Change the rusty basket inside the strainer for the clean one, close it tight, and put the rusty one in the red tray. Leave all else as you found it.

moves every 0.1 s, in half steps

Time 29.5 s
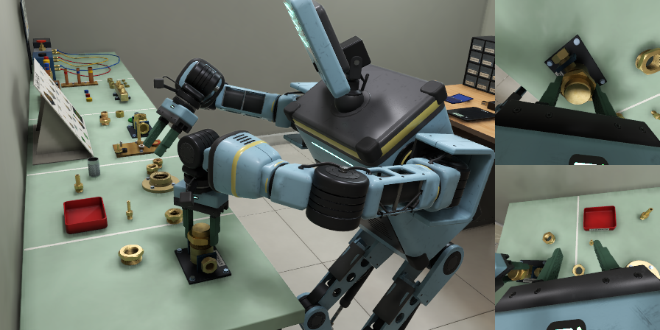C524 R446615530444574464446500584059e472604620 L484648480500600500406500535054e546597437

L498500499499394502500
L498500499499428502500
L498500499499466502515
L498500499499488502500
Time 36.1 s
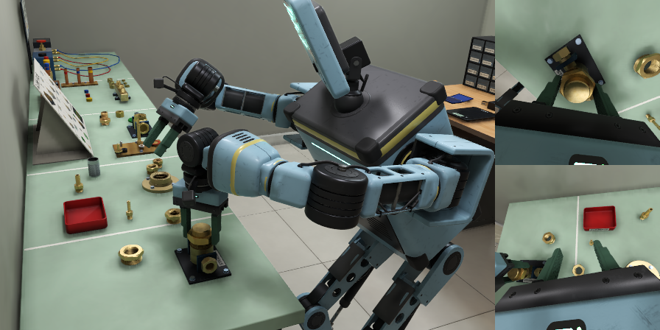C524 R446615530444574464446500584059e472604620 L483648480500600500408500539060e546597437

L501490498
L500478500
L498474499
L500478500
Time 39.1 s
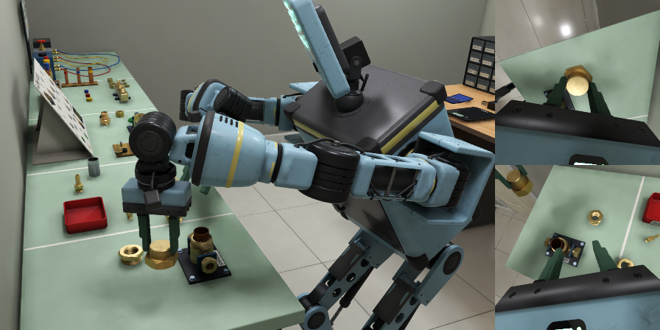C524 R476626497461577449421500561055e469607592 L469626437501600500401501512040e543589445

R559522439501480498500
R544516453501484498500
R529510469500490500500e505498472
R516506484
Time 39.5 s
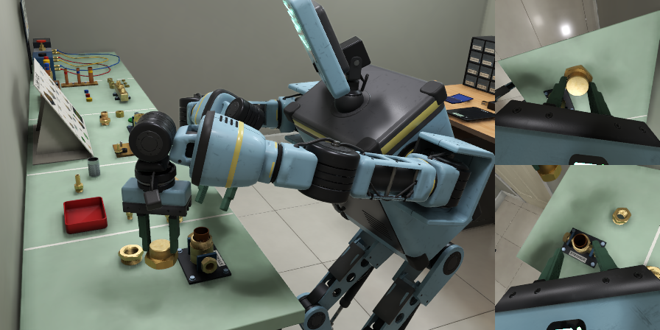C524 R486630486467577445414500551055e470608582 L469626437500600500401500511040e543589445

R506500495500498500500
hold
hold
R487516494498500499495
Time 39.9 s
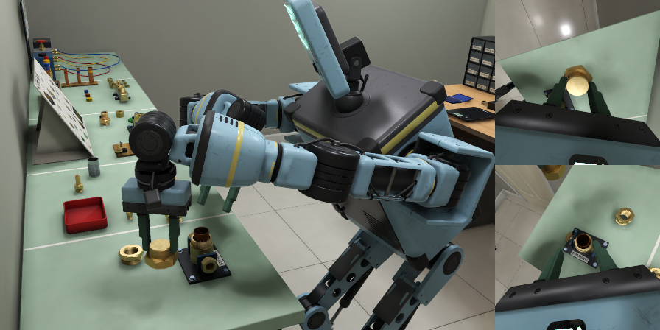C524 R487630485468577445414500550055e470608581 L469626437500600500401500511040e543589445

R476534488
R472548483
R471552478
R480546477
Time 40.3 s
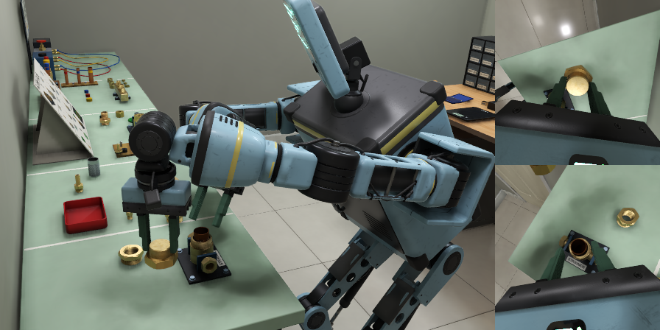C524 R481640482468577445414500551050e470614581 L469626437500600500401500511040e543589445

R489534482
R497518491
R499506497
hold
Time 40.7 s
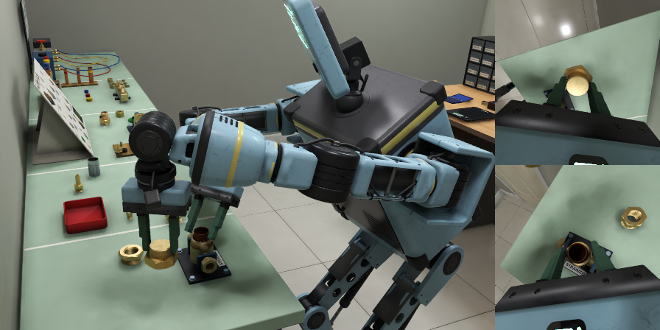C524 R479645479468577445414500550050e471617580 L469626437500600500401500511040e543589445

R500500500500500500474
hold
hold
hold
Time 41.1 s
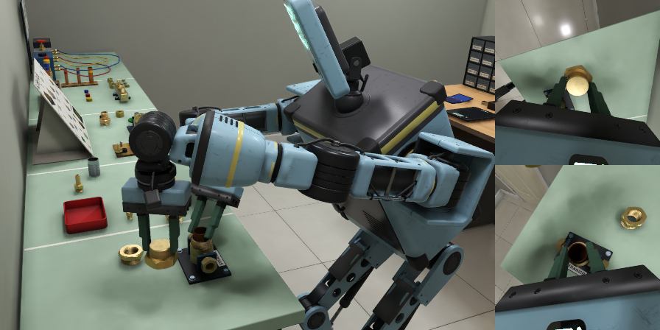C524 R479645479468577445414500550033e471617580 L469626437500600500401500511040e543589445

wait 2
R499480502
R499460502
R500434500
R497420503e502450494
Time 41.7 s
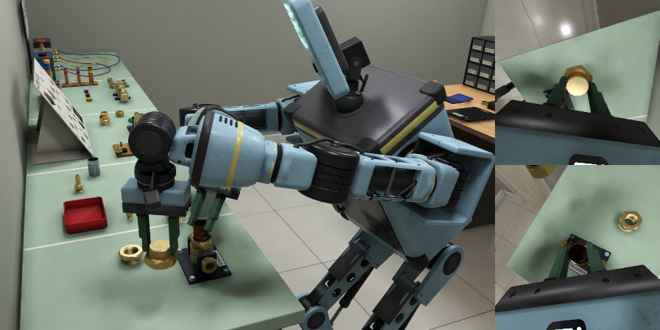C524 R479638479469577445414501550033e471613579 L469626437500600500401500511040e543589445

R481418513499504502500
R461432523499510502500
R436464536500514500500
R416490547500518500500
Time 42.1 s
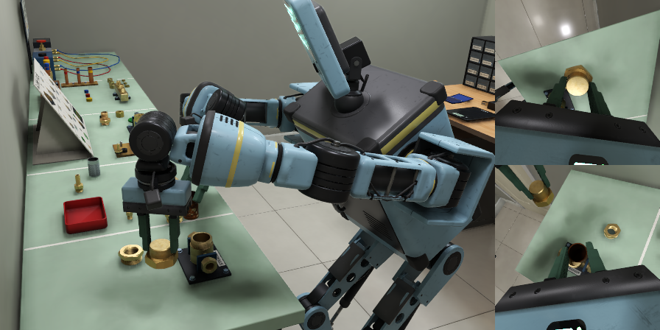C524 R471624484465577447417500556033e470605583 L469626437500600500401500511040e543589445

R408504553499520502500
R407508555499520502500
R407508555499520502500
R408506553499520502500e498504546
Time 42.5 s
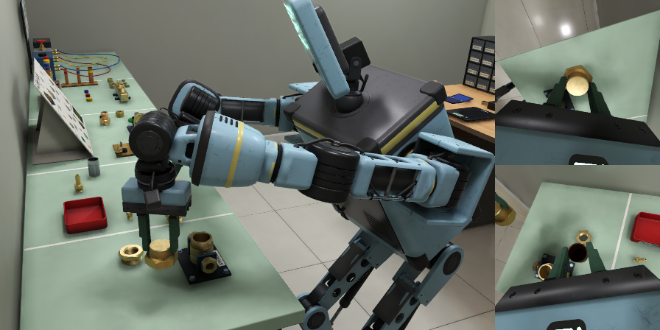C524 R451625496456576452426500567033e469608594 L469626437500600500401500511040e543589445

R408506553499520502500e499504542
R405506554499522502500e501504538
R407508555500522500500e501506530
R408504553499520502500e502504528
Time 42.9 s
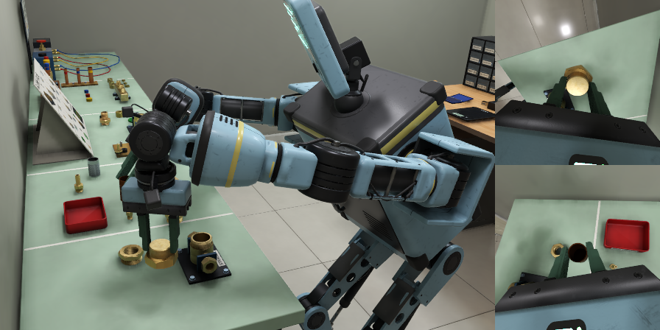C524 R431626508449576459437500578033e469608602 L469626437500600500401500511040e543589445

R408506553499520502500e502502521
R407506555499520502500
R408506553497520501500
R410512551497520501500
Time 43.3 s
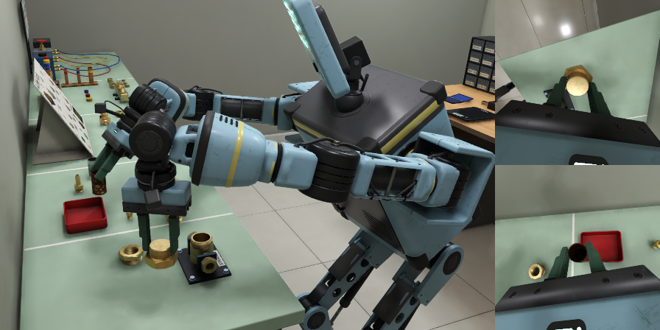C524 R411628520443575467450500586033e469609606 L469626437500600500401500511040e543589445

R425534544499516502500
R448556532499512502500
R471556518
R492542506500502500500
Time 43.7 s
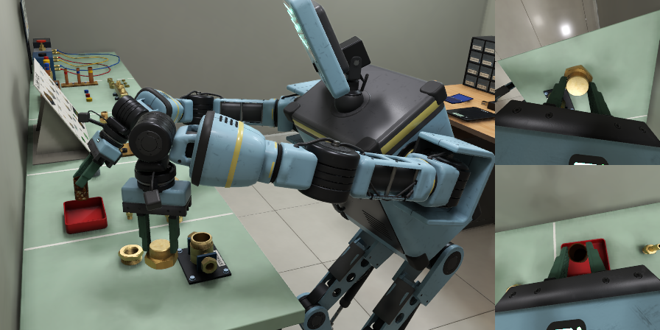C524 R399638527440575472458500591033e469614607 L469626437500600500401500511040e543589445

R502522501
R503508499
hold
hold
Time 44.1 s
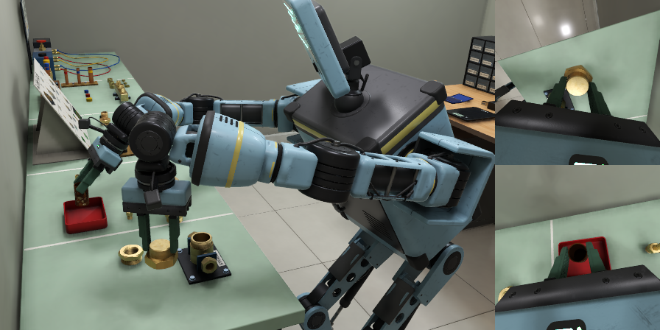C524 R399641527440575472458500591033e469615608 L469626437500600500401500511040e543589445

R500514500
R500528500
R500538500
R500540500
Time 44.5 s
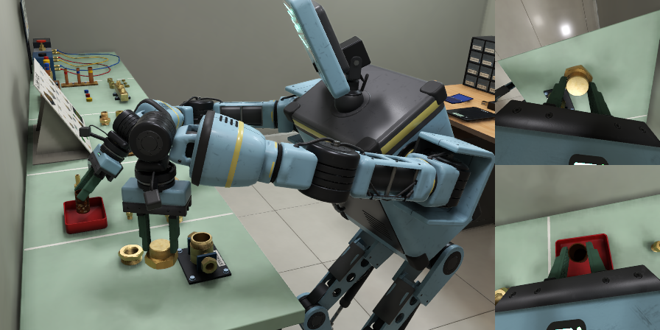C524 R399647527440575472458500591033e470618608 L469626437500600500401500511040e543589445

R500532500
R500528500500500500517
R500516500
hold
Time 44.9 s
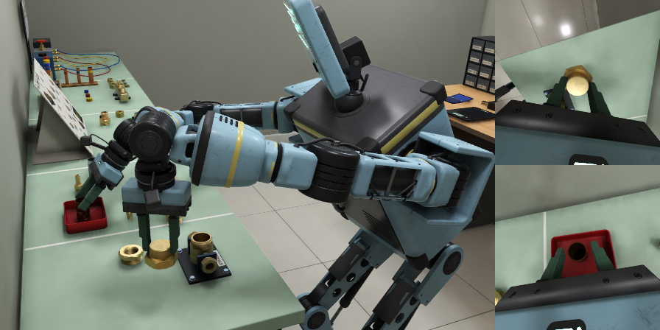C524 R399652527440575472458500591050e470620608 L469626437500600500401500511040e543589445

hold
hold
hold
R503480503e499484504
R508458507500500500510
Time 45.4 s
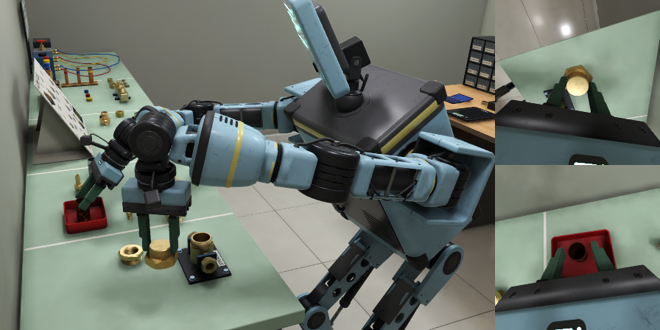C524 R399650527440575472458500591050e470619609 L469626437500600500401500511040e543589445

R512436521500504500500
R511428539500506500500
R501450570500512500500
R492482598501518498500
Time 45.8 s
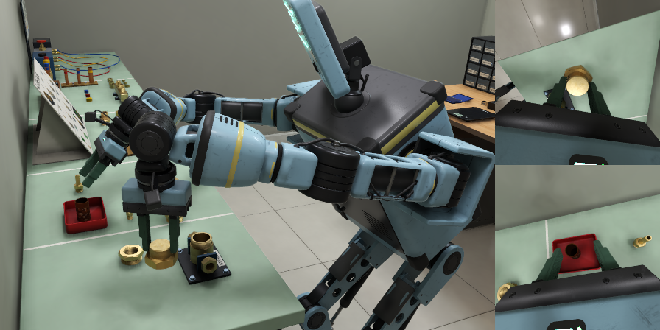C524 R401637536438575475463500593060e471614615 L469626437500600500401500511040e543589445

R486502611501520498500
R484504610501520498500
R486504611501520498500e525496567
R486504611500520500500e528494565
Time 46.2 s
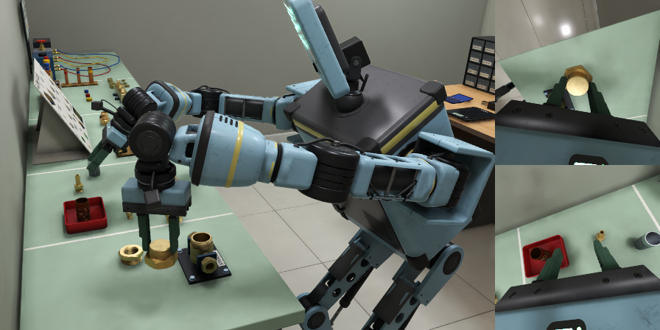C524 R398638560436575485477500597060e475614630 L469626437500600500401500511040e543589445

R486504611500520500500
R486504611501520498500
R487504607501518498500
R488504597501518498500
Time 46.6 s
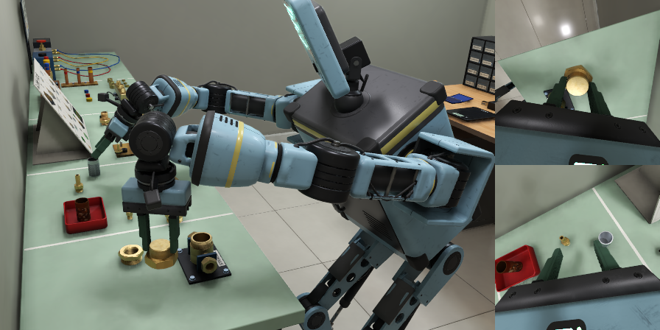C524 R395639584435576494491500600060e482614642 L469626437500600500401500511040e543589445

R491504575500514500500
R494502551500510500500
R496500526
hold
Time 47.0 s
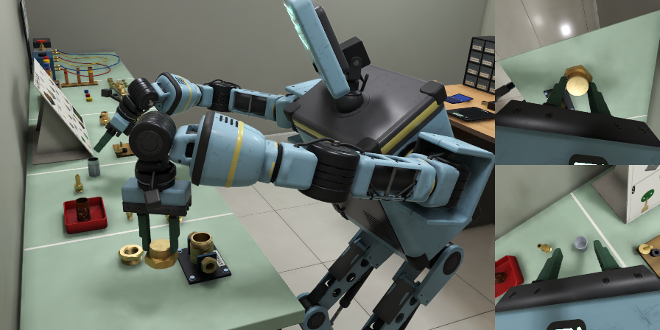C524 R394639596435576499499500600060e485614647 L469626437500600500401500511040e543589445

hold
hold
R491516501500500500490
R482534505
R473548504
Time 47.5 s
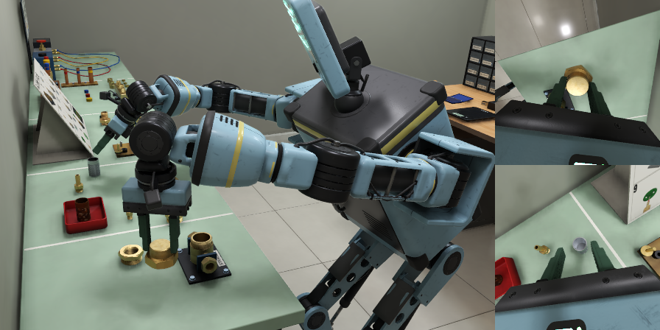C524 R392643597435576500499500600050e484615647 L469626437500600500401500511040e543589445

R472550502
R475544500
R481532500e493506489
R489518501e495496494
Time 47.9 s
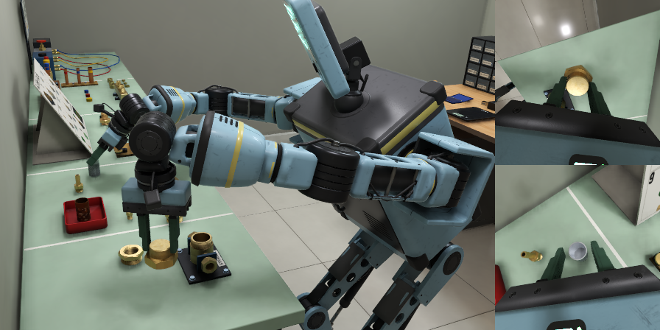C524 R387652597435576500499500600050e483618644 L469626437500600500401500511040e543589445

R496504499e499498497
hold
R502500501500500500475
hold
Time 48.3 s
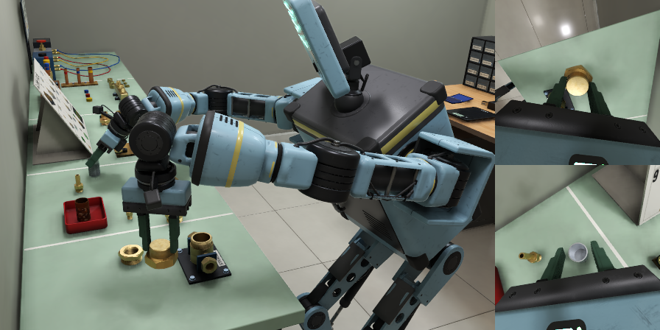C524 R386653597435576500499500600044e483617644 L469626437500600500401500511040e543589445

R500500500
hold
hold
hold
R500480500
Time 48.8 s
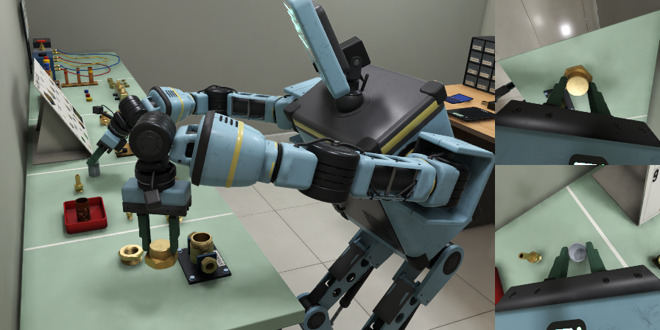C524 R386652597435576500499500600033e483617644 L469626437500600500401500511040e543589445

R500458500
R503432497
R507414490500498500500
R524414470500492500500
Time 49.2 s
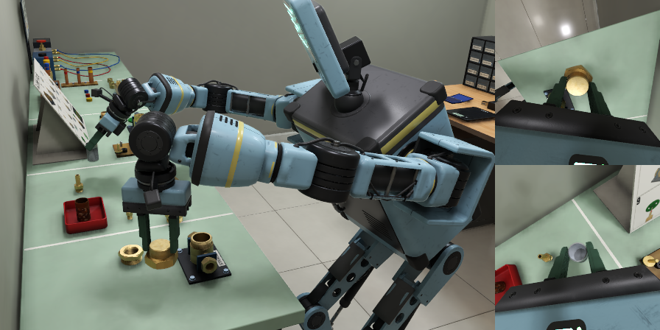C524 R388637595435576498498500600033e482614642 L469626437500600500401500511040e543589445

R541430450502486501500
R555454431502482501500
R563480419500480500500e500490500
R567494414498480499500
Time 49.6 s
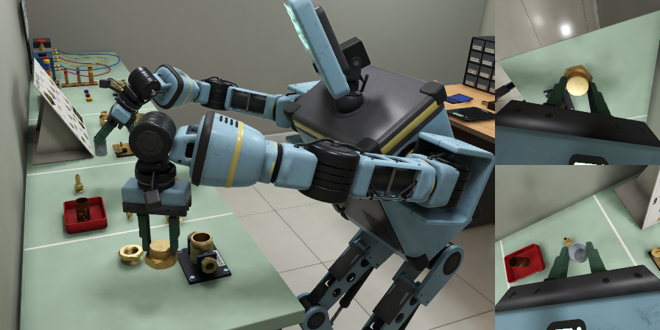C524 R400629580435576490484500599033e481611642 L469626437501600500401500511040e543589445

R569496415498480499500
R569496415501478498500
R568498417501478498500
R569498415500478500500
